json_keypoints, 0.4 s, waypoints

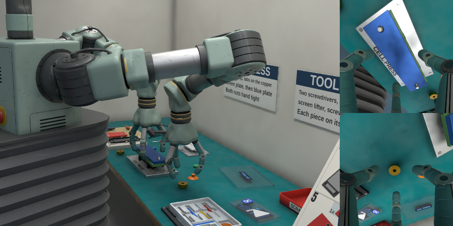R 397 -222 859, 8 0 -100, 100 4 8, 70, tips 0 -44 147, 37 21 147, -36 21 147. L 451 -17 860, 0 0 -100, 91 -42 0, 93, tips 0 55 147, 48 -27 147, -47 -28 147. Base. Camera -510 -985 1290, 73 65 -22, 67 -74 1
{"right": {"points": [387.3, -221.8, 978.7, 352.7, -223.7, 855.4, 441.9, -220.0, 862.9], "thumb": [0.0, -43.6, 146.5], "index": [37.3, 21.3, 146.5], "middle": [-36.2, 20.9, 146.6]}, "left": {"points": [451.1, -16.9, 980.3, 502.7, -41.3, 860.5, 400.0, 6.8, 860.2], "thumb": [0.0, 54.8, 146.8], "index": [47.6, -27.2, 146.7], "middle": [-47.0, -27.6, 146.9]}, "base": [0.0, 0.0, 0.000]}

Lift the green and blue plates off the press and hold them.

{"right": {"points": [369.5, -224.4, 1044.4, 362.5, -220.0, 913.4, 461.4, -232.0, 951.0], "thumb": [0.0, -51.5, 146.4], "index": [44.3, 25.6, 146.1], "middle": [-44.3, 25.4, 146.4]}, "left": {"points": [450.6, -16.8, 960.5, 491.1, -35.9, 840.7, 410.9, 1.6, 840.3], "thumb": [0.0, 41.2, 146.9], "index": [36.7, -20.7, 146.8], "middle": [-36.1, -21.0, 146.9]}, "base": [0.1, 0.1, 0.000]}
